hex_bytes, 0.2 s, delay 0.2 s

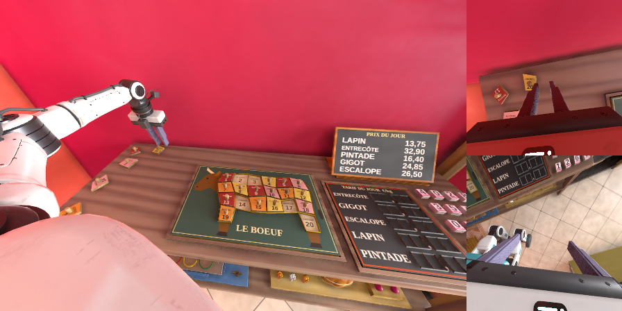R 465 198 -96, 0 100 0, 81 0 -59, 128. L -331 403 615, 4 97 23, 99 0 -16, 28. Base. Head 36 38. Camera 468, 0 62 79, 100 0 0

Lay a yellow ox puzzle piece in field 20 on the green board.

80080080080080080000082077883482382A7B7C6F800800800800800
